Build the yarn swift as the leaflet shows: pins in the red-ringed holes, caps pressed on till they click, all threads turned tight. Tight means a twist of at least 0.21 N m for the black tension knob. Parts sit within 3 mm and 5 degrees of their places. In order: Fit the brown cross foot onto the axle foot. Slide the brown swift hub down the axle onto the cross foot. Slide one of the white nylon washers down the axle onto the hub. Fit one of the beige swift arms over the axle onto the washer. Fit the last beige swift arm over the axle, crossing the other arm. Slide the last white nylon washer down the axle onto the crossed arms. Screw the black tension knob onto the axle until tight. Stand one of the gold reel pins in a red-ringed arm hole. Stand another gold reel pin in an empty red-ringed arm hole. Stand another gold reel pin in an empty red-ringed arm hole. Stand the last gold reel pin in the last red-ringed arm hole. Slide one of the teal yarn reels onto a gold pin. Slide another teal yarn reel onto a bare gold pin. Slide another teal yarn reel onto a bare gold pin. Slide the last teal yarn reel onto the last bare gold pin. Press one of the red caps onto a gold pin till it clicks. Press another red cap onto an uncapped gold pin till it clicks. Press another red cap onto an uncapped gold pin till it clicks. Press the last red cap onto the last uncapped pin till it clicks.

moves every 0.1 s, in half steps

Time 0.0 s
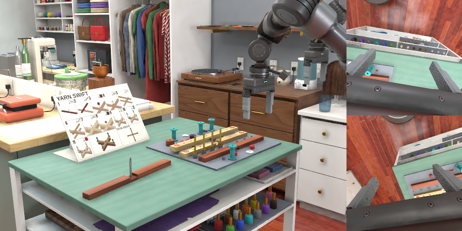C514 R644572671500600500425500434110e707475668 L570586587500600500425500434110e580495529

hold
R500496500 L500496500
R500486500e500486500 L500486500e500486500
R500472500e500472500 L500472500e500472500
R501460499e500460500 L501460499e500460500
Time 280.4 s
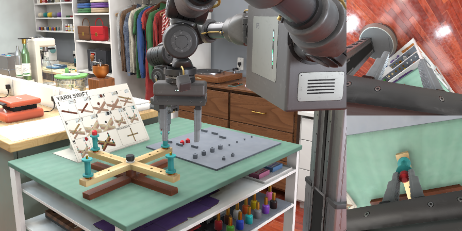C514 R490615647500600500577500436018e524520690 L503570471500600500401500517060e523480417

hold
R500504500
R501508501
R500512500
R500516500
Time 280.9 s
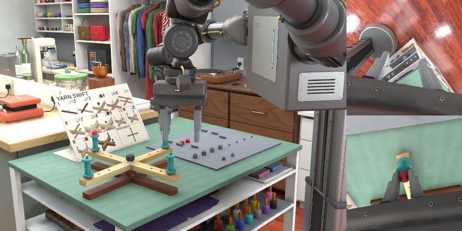C514 R490615647500600500577500436018e524521690 L503570471500600500401500517060e523480417

R500520500
R501524501
hold
hold
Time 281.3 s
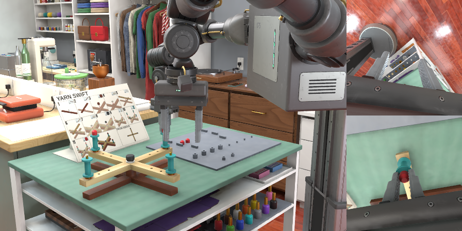C514 R490616647499600500577501436019e523521690 L504570470500600500401500517060e523480417

R501512501
R501500501
R501490501
R501482501
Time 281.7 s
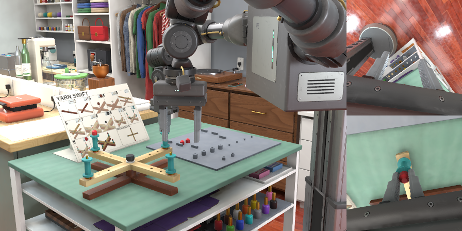C514 R490616647500600500577500436018e524521690 L503570471500600500401500517060e523480417

R503484500
hold
hold
hold
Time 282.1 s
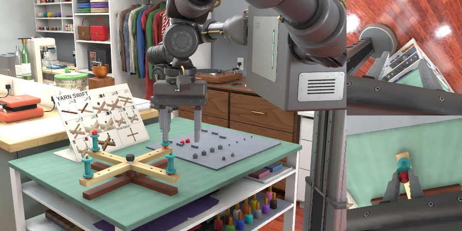C514 R490614647500600500577500436018e524520691 L503570471500600500401500517060e523480417

R500504500
R500508500
R500510500
R500508500
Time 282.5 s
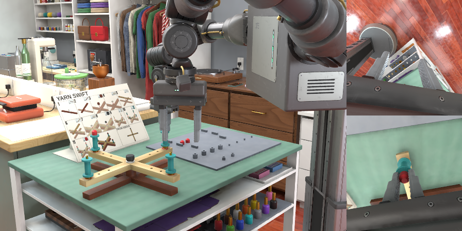C514 R490615647500600500577500436018e524521690 L503570471500600500401500517060e523480417

hold
R501502499500500500516
hold
hold
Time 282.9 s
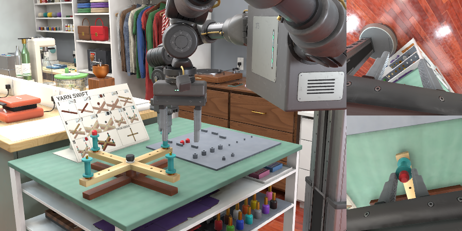C514 R490616647500600500577500436034e524521690 L503570471500600500401500517060e523480417

R500500500
R500498500
R500488500
R501478501
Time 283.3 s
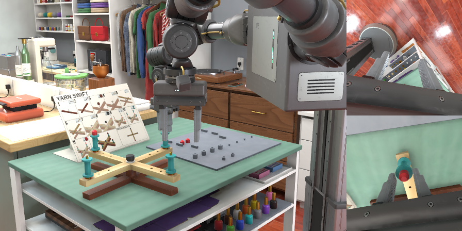C514 R490615647500600500577500436034e524521690 L503570471500600500401500517060e523480417

R503466508
R504464518
R513480541
R520502565500500500503
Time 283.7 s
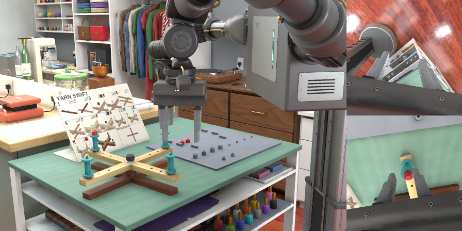C514 R492609653500600500577500436034e528518693 L503570471500600500401500517060e523480417

R526524588500502500500
R527538595
R530546597
R529548596
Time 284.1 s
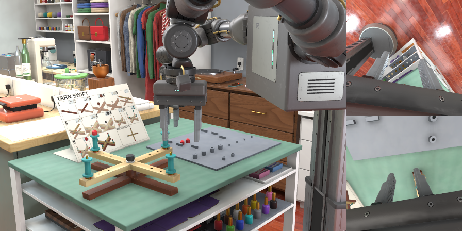C514 R497617672500600499576499435037e542520699 L503570471500600500401500517060e523480417

R529550593
R529552593500502500500
R529554593
R527554592501502501500
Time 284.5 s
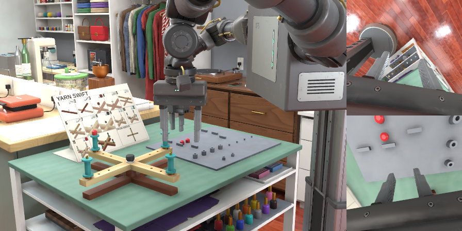C514 R502626688501600499576499435037e550521701 L503570471500600500401500517060e523480417

R524554583
R521552575
R519544558
R513536544
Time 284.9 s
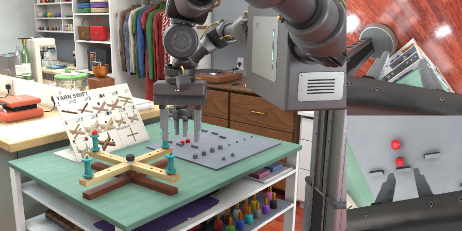C514 R507638705500600500576499435037e550523701 L503570471500600500401500517060e523480417

R507526527
R506520517
R504512507
R501506501500502500500e493496499
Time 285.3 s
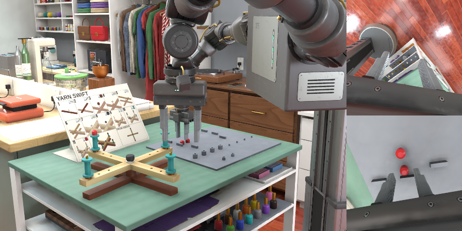C514 R508642708500600500576500434037e549525700 L503570471500600500401500517060e523480417

hold
hold
hold
hold
R500506500
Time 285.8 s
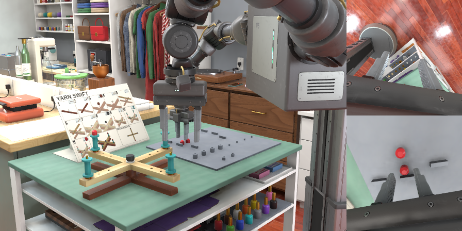C514 R508642708500600500575500434037e548524700 L503570471500600500401500517060e523480417

R501514499
R501524499500498500500
R503530500
R500526500
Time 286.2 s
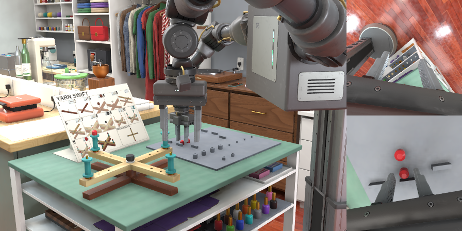C514 R508646708500600500576500435037e545526699 L503570471500600500401500517060e523480417

R500518500
R500510500
hold
hold
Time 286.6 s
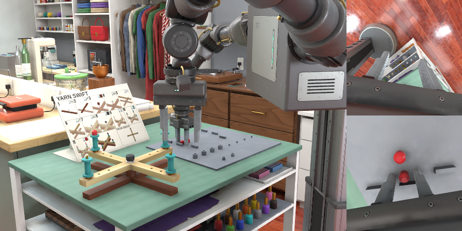C514 R508649708500600500576500435037e543528698 L503570471500600500401500517060e523480417

hold
R500498500501500501463
hold
R500500500500500500500
hold
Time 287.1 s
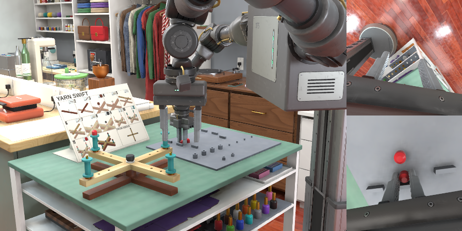C514 R508648708500600500576500435019e544528698 L503570471500600500401500517060e523480417

hold
hold
R500492500
R500480500
R499460496
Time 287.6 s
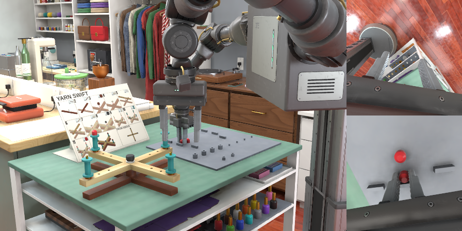C514 R508647708500600500576500435019e545527699 L503570471500600500401500517060e523480417

R494438489
R483426469
R469426444
R454436421
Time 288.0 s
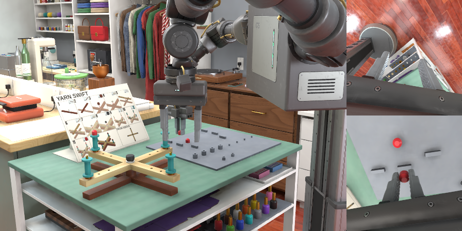C514 R505633702499600500576501434019e551522701 L503570471500600500401500517060e523480417

R445450408
R440462404
R442468403500502497500
R440470401
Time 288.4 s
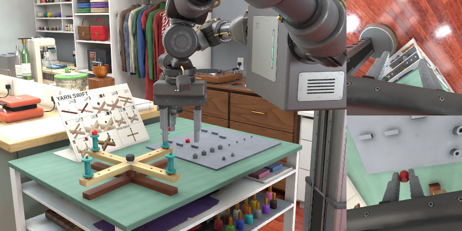C514 R495625686500600500575500434019e542522698 L503570471500600500401500517060e523480417

R442474400
R442476400
R442478400
R439480397e415496452
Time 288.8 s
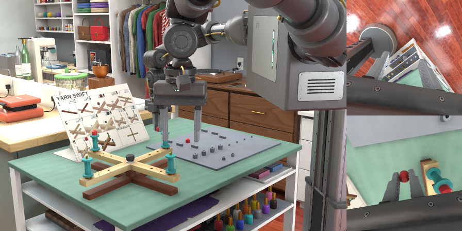C514 R482619663500600500575500434019e527523692 L503570471500600500401500517060e523480417

R440484398
R439484400
R442484400500502500500
R440486398
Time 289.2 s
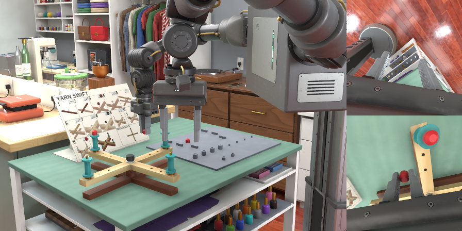C514 R469616643501600500575500433019e509522680 L503570471500600500401500517060e524480417

R440486398
R440486398
R440486398e429486410
R439488397499500501500e435474404
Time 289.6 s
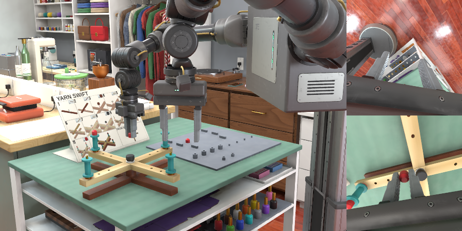C514 R457614622501600500574499433019e494522663 L503570471500600500401500517060e524480417

R440486398
R440486398e447482397
R442490400e452484390
R439488400501502501500e459486383
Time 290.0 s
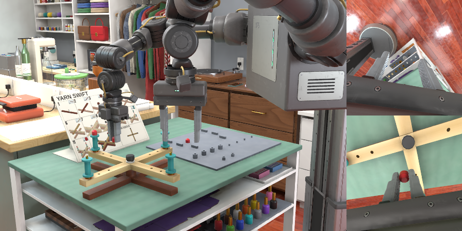C514 R445611602501600500574499433019e483518642 L503570471500600500401500517060e523480417

R440490398e466498379
R440492398e474506373
R443494404e484506371
R450498414
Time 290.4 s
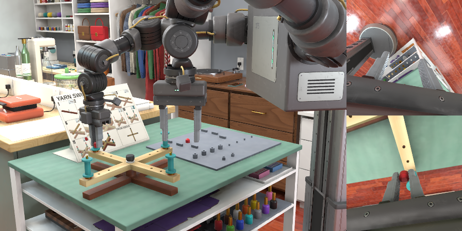C514 R432610581501600500574500432019e477518616 L503570471500600500401500517060e523480417

R460500432
R472504452
R482506470
R489506483
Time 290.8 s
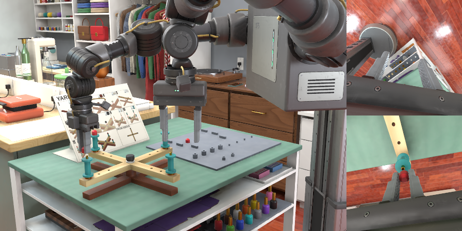C514 R426610570500600500574500432019e478521597 L503570471500600500401500517060e523480417

hold
R499502499
R500502500
hold
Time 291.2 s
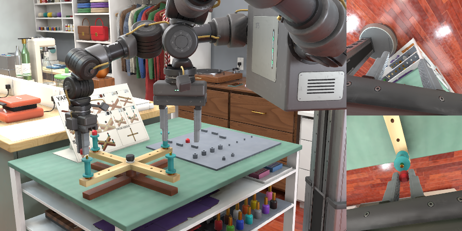C514 R425611570500600500574500432019e478522595 L503570471500600500401500517060e523480417

R500500500
hold
R501500501
R506502508
R509504514
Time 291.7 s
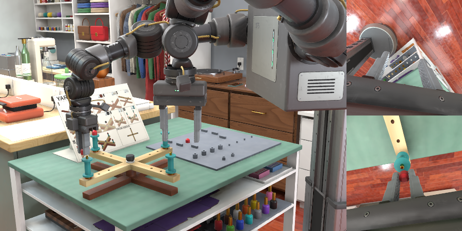C514 R426611570500600501574500432019e478522596 L503570471500600500401500517060e523480417

R510506516
R510510513
R507514507
R501514501
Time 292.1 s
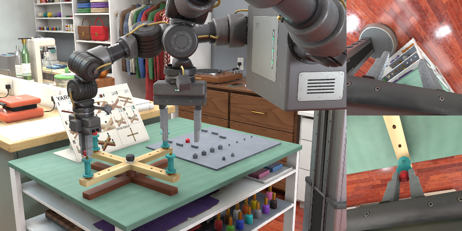C514 R427613572500600500574500432019e477522601 L503570471500600500401500517060e523480417

R500512500
R500508500
R500504500
hold
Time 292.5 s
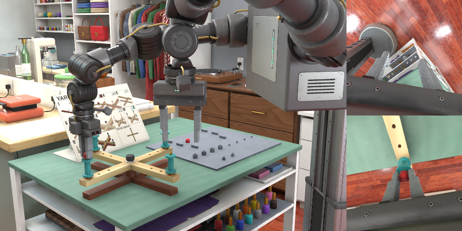C514 R427615572500600500574500432019e477524600 L503570471500600500401500517060e523480417

hold
R500504500
R500508500
R500512500
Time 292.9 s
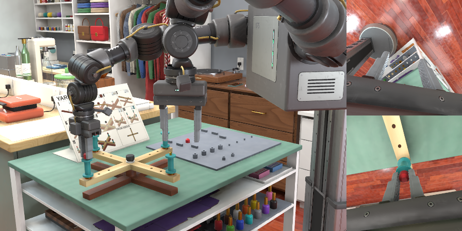C514 R427615572500600500574500432019e478524600 L503570471500600500401500517060e523480417

R500516500
R501522501
R501526501499500499500
hold
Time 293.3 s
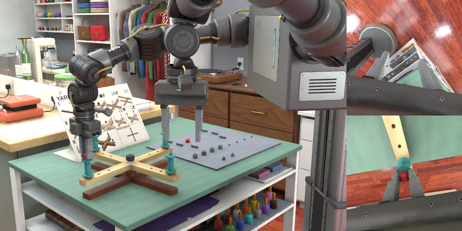C514 R427616572500600500573500432019e478525599 L504570471500600500401500517060e523480417

R500522500
R500514500
R500504500
R500494500
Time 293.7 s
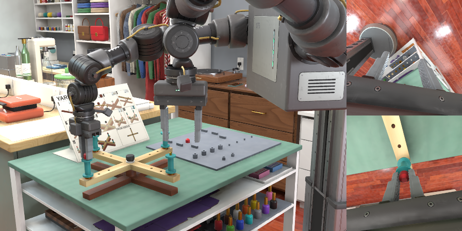C514 R427616572500600500574500432019e478525599 L503570471500600500401500517060e523480417

R501488501
R501486501
hold
hold
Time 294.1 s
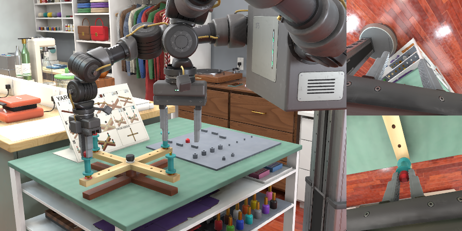C514 R427614572500600500574500432019e477523601 L503570471500600500401500517060e523480417

hold
hold
R500504500
R500508500
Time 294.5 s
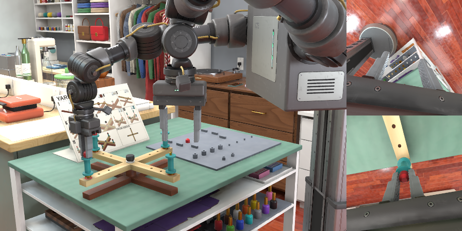C514 R427615572500600500574500432019e477523600 L503570471500600500401500517060e523480417

R500510500
R500508500
hold
R501502501500500500516
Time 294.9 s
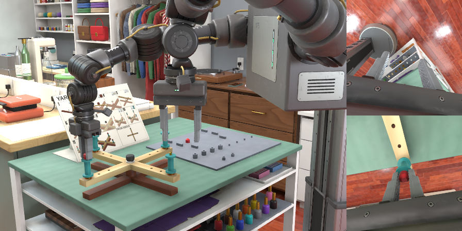C514 R427616572500600500574500432019e478525600 L503570471500600500401500517060e523480417

hold
hold
hold
R500498500
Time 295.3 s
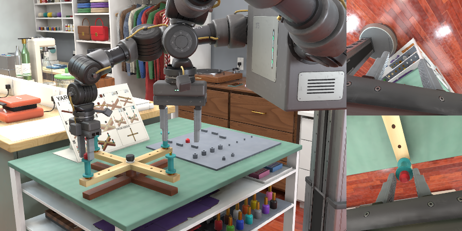C514 R427616572500600500574500432035e478525600 L503570471500600500401500517060e523480417

R500488500
R501474501
R506468508
R511468520
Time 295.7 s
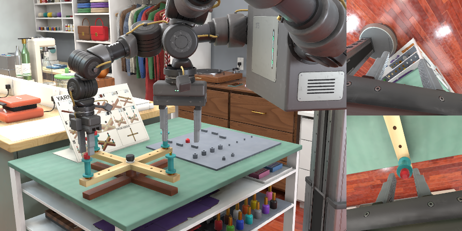C514 R428611573500600500574500432035e477522602 L503570471500600500401500517060e523480417

R528476545
R544486572
R554494590e510478629
R560498602e522484631
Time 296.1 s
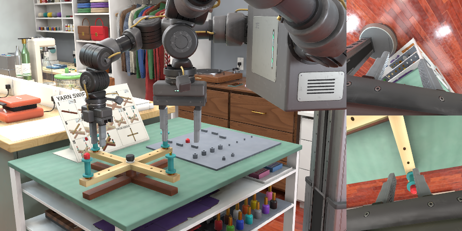C514 R435609585500600500574500432035e478517623 L503570471500600500401500517060e523480417

R564502603e526492627
R563502602e536498620
R564506600e541496612
R561508600
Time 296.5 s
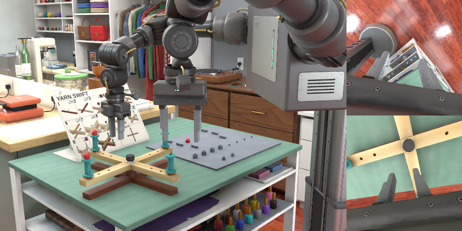C514 R450610608500600500574500432035e485516648 L503570471500600500401500517060e523480417

R561508600
R561506600
R563508602
R563508602
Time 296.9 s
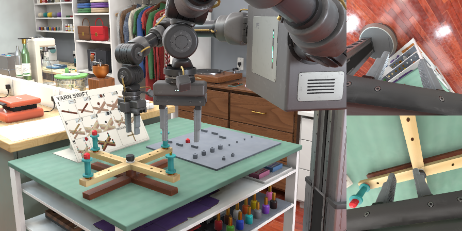C514 R460611626500600500574500432035e497516667 L503570471500600500401500517060e523480417

R563508602
R563506599
R563508602e581496572
R561508600
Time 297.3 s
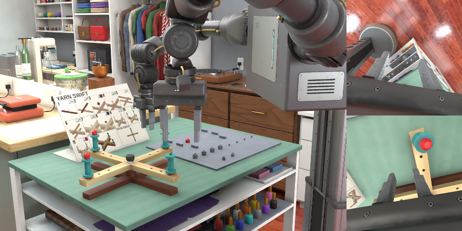C514 R475613649500600500574500432035e513517683 L503570471500600500401500517060e523480417

R561510600
R561512600
R561514600
R560514599
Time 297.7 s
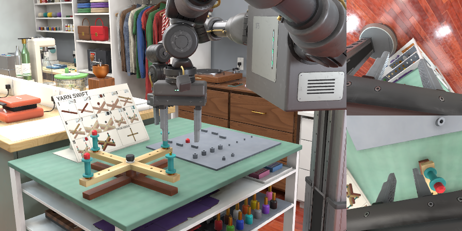C514 R487615670500600500574500432035e532518695 L503570471500600500401500517060e523480417

R561518600
R563522599
R563526599
R560528599
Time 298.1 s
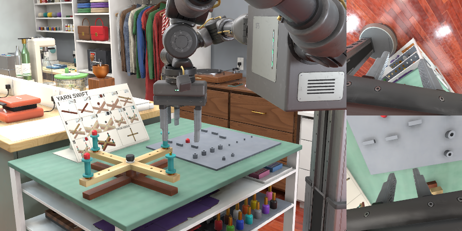C514 R499620690500600500574499432035e549519701 L503570471500600500401500517060e523480417

R558536597
R557542593
R553552586
R547560578
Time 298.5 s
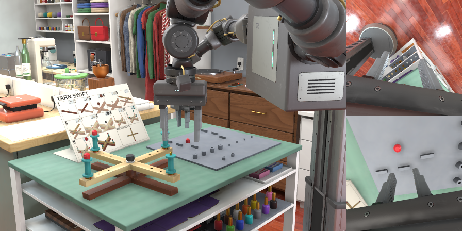C514 R511629708501600499574499432035e557520702 L503570471500600500401500517060e523480417

R534562556
R521556535501498501500
R510542516
R507530507
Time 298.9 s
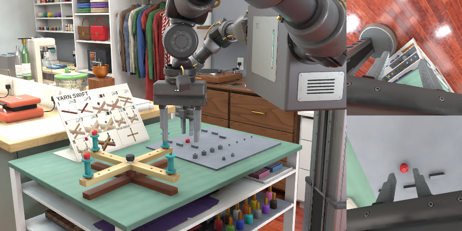C514 R515639715500600500574500433035e554523702 L503570471500600500401500517060e523480417

R501518501
R500510500
hold
hold
hold
